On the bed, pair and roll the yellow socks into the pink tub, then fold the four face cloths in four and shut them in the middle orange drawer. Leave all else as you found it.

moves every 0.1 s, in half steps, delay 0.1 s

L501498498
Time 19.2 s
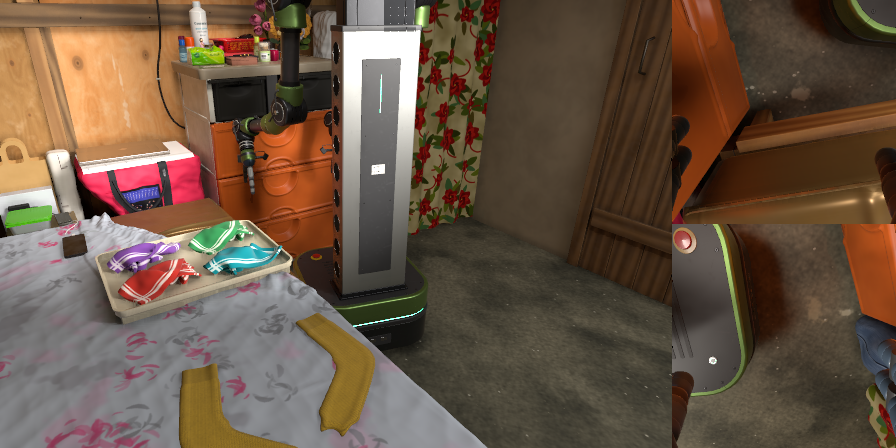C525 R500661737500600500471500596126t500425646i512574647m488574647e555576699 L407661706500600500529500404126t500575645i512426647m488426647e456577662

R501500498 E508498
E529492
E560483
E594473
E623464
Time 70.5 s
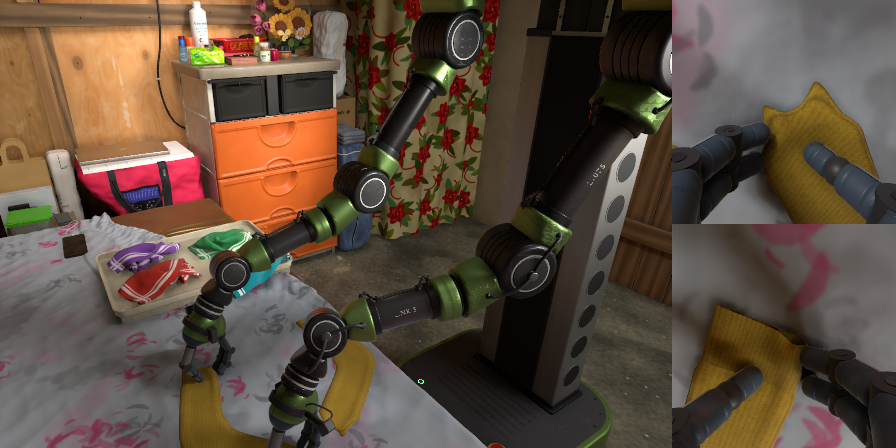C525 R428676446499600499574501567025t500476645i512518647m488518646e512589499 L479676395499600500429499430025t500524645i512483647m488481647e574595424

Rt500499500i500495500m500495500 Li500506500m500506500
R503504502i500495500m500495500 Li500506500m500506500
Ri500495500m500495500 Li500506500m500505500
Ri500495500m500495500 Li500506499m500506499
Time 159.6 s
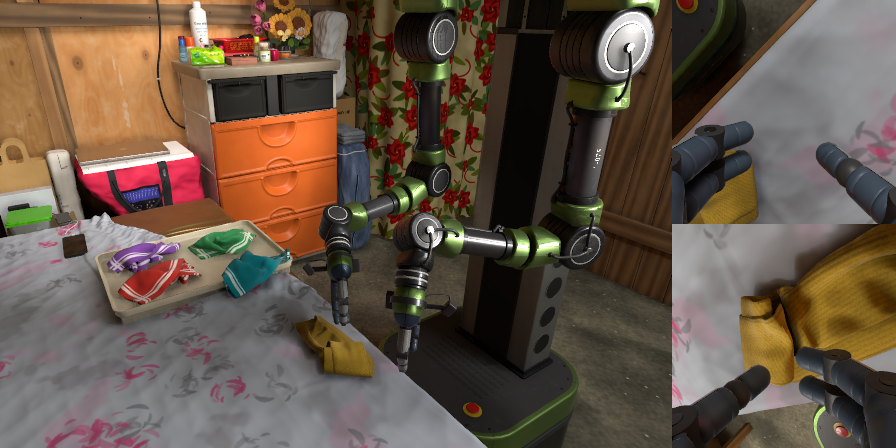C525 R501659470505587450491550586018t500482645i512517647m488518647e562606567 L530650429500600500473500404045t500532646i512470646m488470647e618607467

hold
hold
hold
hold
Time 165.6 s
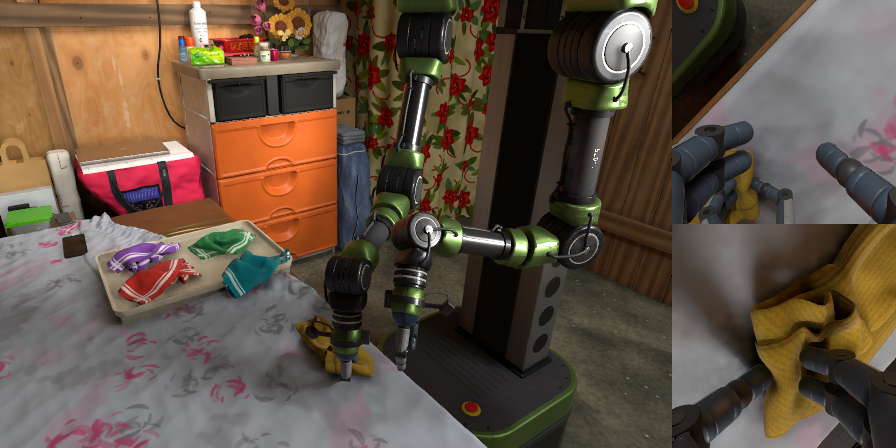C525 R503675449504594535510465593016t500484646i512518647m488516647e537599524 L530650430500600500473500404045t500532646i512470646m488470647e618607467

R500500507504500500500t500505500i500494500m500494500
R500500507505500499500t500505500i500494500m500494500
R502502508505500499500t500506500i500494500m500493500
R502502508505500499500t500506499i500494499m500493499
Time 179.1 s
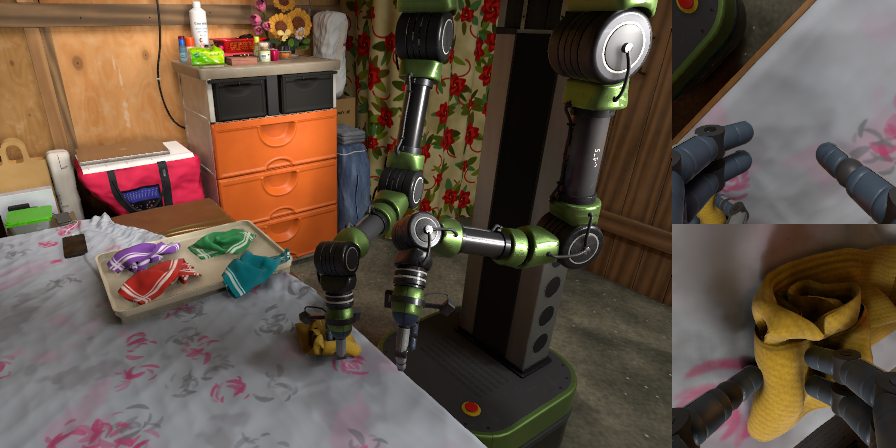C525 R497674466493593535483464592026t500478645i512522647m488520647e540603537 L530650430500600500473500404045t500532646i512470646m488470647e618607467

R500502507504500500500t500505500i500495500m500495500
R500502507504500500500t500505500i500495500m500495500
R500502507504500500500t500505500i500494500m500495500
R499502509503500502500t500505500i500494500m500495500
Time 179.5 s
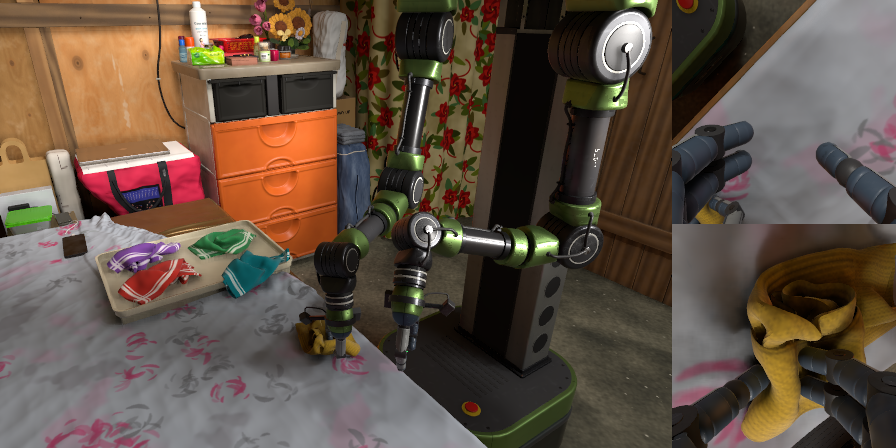C525 R497674467493592538483462591017t500483646i512518647m488516647e539603536 L530650430500600500473500404045t500532646i512470646m488470647e618607467

R499502509503500502500t500505500i500494500m500494500
R499502509504500500500t500506500i500493500m500494500
R500502507504500500500t500501499i500493499m500493499
R500502507504500500500t500501499i500492499m500492499
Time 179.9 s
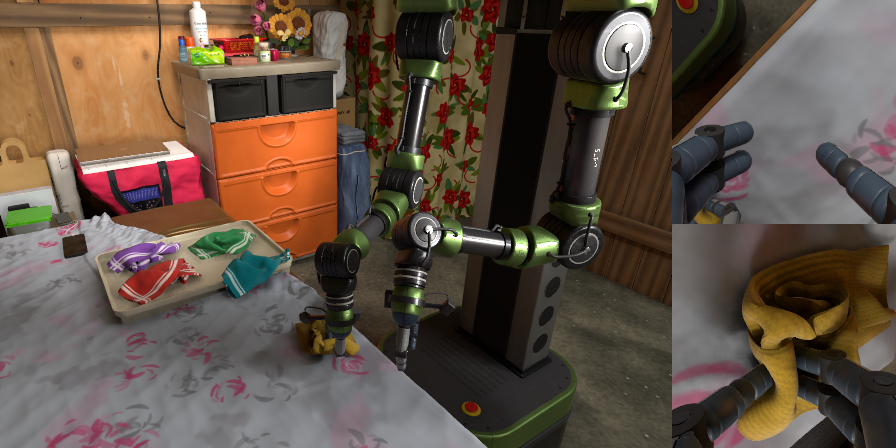C525 R496674468492591540484460590011t500485647i512514648m488512648e539603536 L530650430500600500473500404045t500532646i512470646m488470647e618607467

R501504510504500500500i500497499m500492499
Rm500492499
R500502507t500502499m500492499
Rt500503499i500497499m500496498
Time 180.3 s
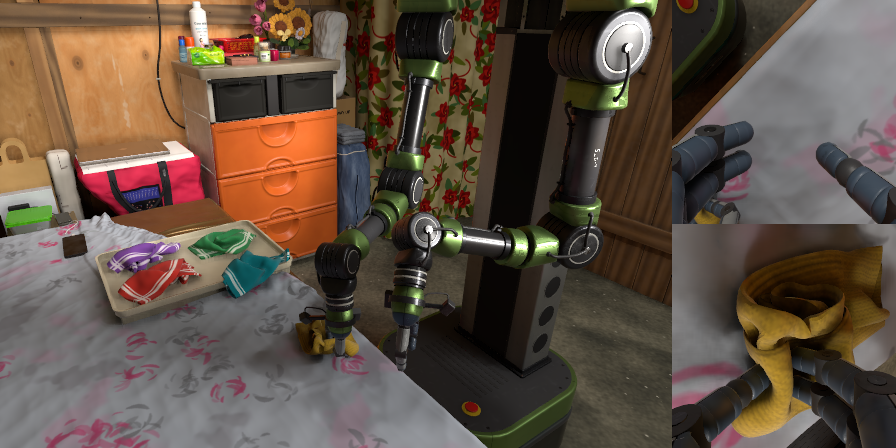C525 R496674468492591542484458589011t500482646i512512647m488508648e539603535 L530650430500600500473500404045t500532646i512470646m488470647e618607467

Rt500514495i500489496m500489494
R500502504t500524489i500481492m500481490
Rt500530484i500477489m500476487
Ri500478489
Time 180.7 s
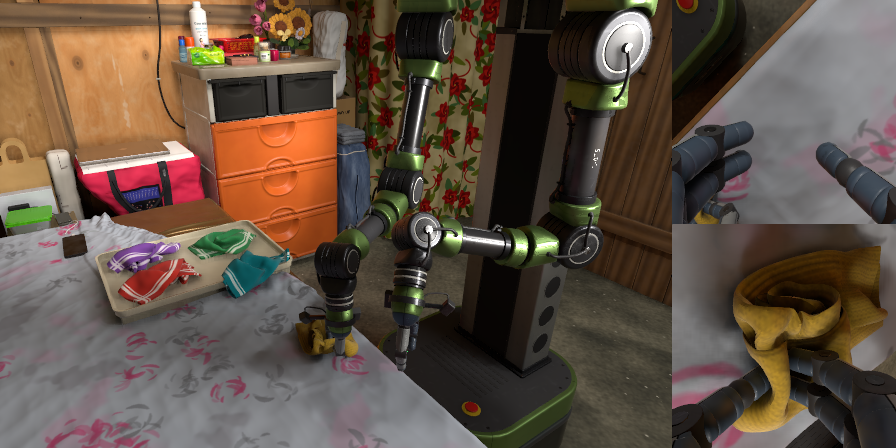C525 R496674469492591542484457589004t500486645i512508646m488506647e539603535 L530650430500600500473500404045t500532646i512470646m488470647e618607467

hold
Ri500479489
hold
R502498501
R501498503496500500500
R500496504489498498500
R500494507482498496500
R499490509474498496500
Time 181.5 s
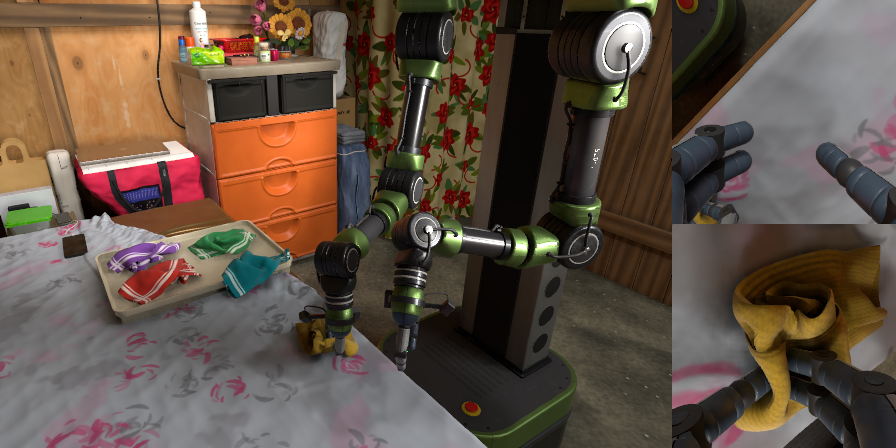C525 R496673469493592539483460590004t500486645i512508646m488506647e540604538 L530650430500600500473500404045t500532646i512470646m488470647e618607467

R496484510468498495500
R495480511466496494500
R495478511465494493500
R495476511465494493500
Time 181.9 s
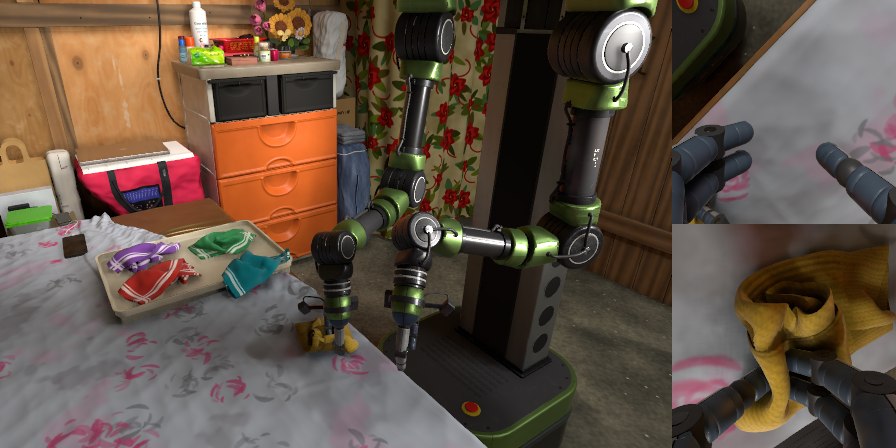C525 R496671470496597523480476595004t500486645i512508646m488506647e543606546 L530650430500600500473500404045t500532646i512470646m488470647e618607467

R494474513465492493500m500478488
R492472516465490493500
R493470519465490493500
R490470520465490493500
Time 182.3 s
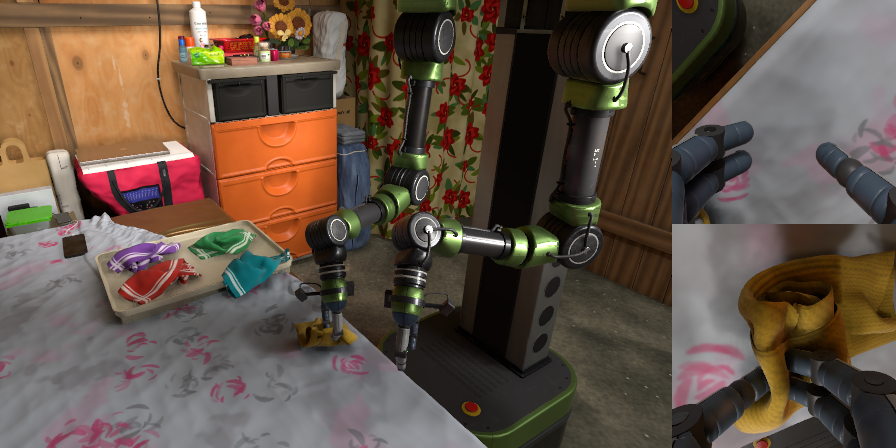C525 R495667471500600504475496597004t500486645i512508645m488505647e547607553 L530650430500600500473500404045t500532646i512470646m488470647e618607467

R491472523466488491500
R488474523466488491500
R487478525467486489500
R485478524468486487500
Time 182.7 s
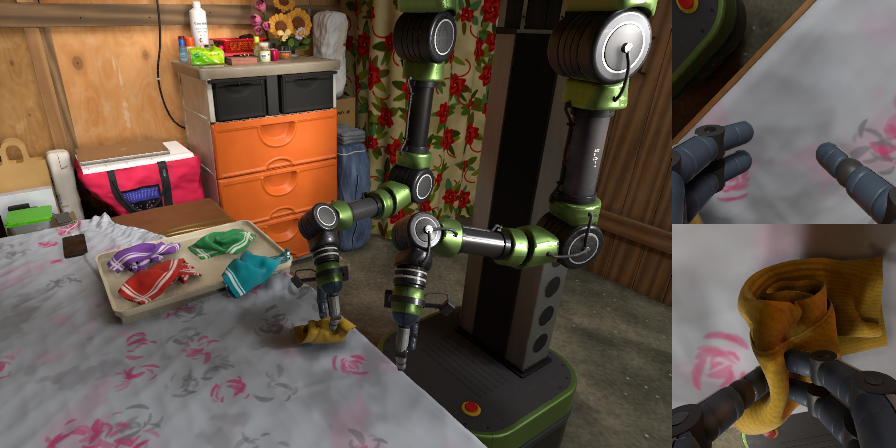C525 R493663474505599485469516594003t500485645i512507645m488505646e550607557 L530650430500600500473500404045t500532646i512470646m488470647e618607467

R486480527468486487500
R485482528468486487500
R484486530468484487500
R481490531468484487500
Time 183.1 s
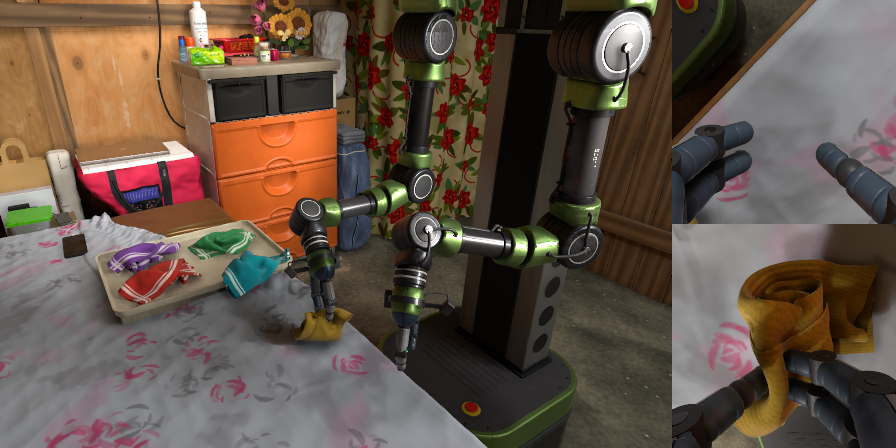C525 R491660478514594468464535587003t500485645i512507645m488505646e549607557 L530650430500600500473500404045t500532646i512470646m488470647e618607467

R477494533471484487500
R476500535472486488500
R476504535477486488500i500481491
R476508535478486489500
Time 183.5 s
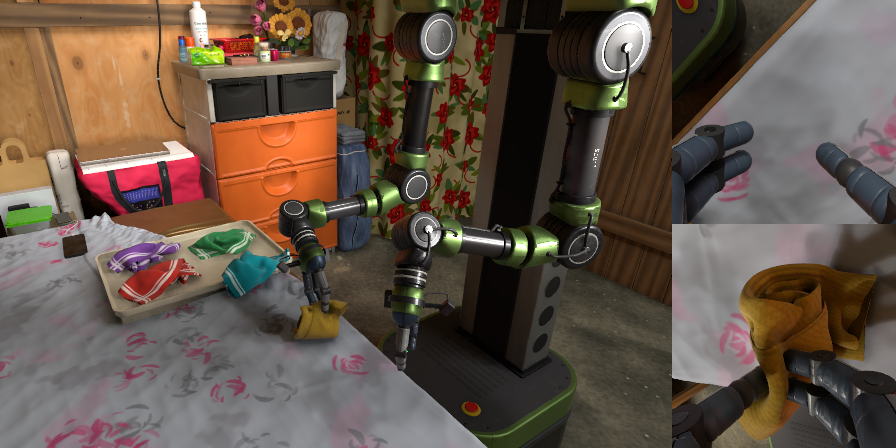C525 R488659483524586455460551576003t500485645i512507645m488505646e544607556 L530650430500600500473500404045t500532646i512470646m488470647e618607467

R476510535481486489500
R477512533485486491500
R478514531488486493500
R479518527493488496500
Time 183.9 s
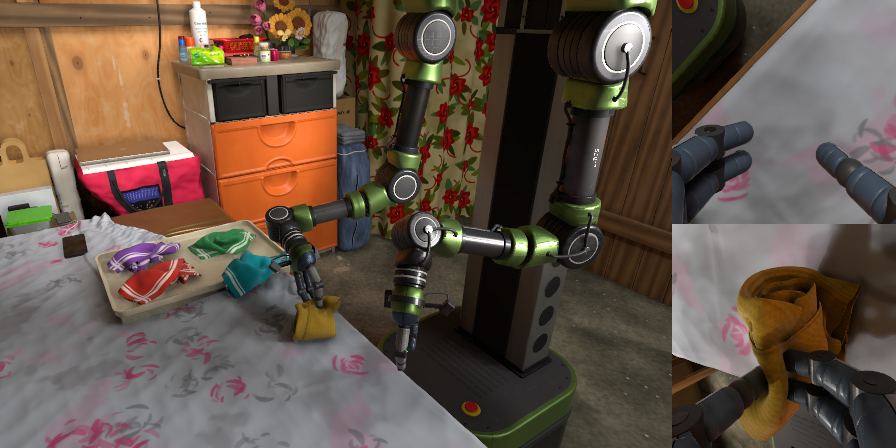C525 R484661488533579449458561567003t500485645i512507645m488505646e537605554 L530650430500600500473500404045t500532646i512470646m488470647e618607467

R482524526495488497500
R483526525498490499500
R486528519500490500500
R490528517503490502500
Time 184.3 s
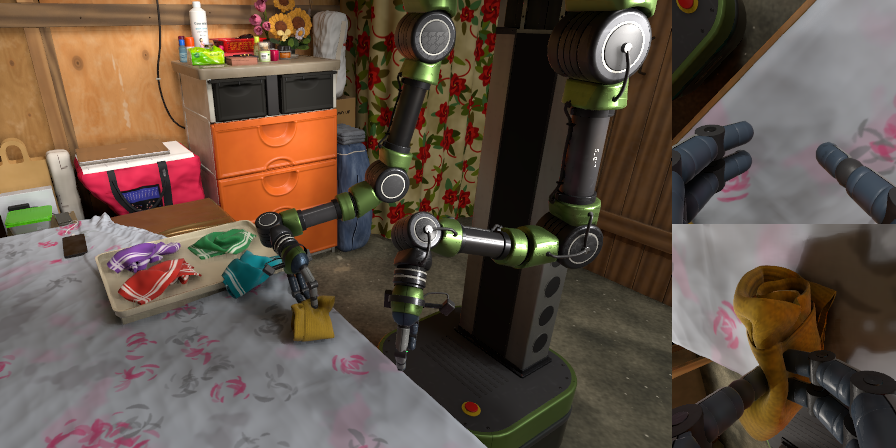C525 R481665492537577448455564563003t500485645i512507645m488505646e530604553 L530650430500600500473500404045t500532646i512470646m488470647e618607467

R491524511
R495520509505494503500
R497512505
hold
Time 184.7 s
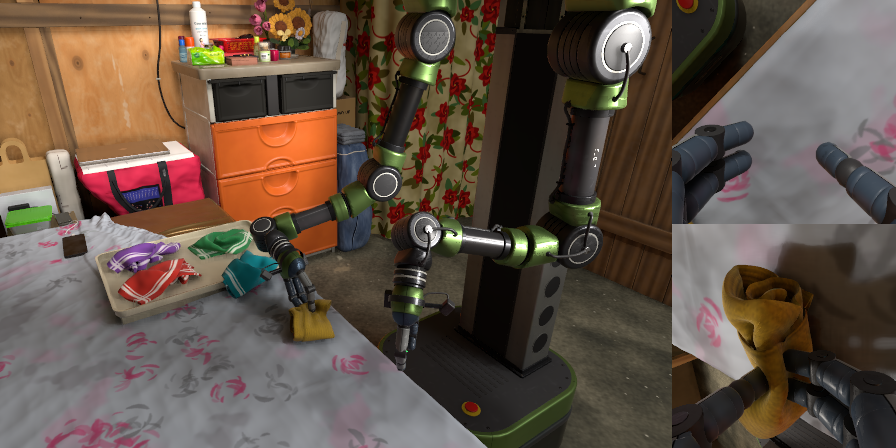C525 R479669494539578451452562562003t500485645i512507645m488505646e526603552 L530650430500600500473500404045t500532646i512470646m488470647e618607467

hold
hold
hold
R500506500499500502500t500525487i500483492m500481490
R501510503t500515493i500494496m500493495
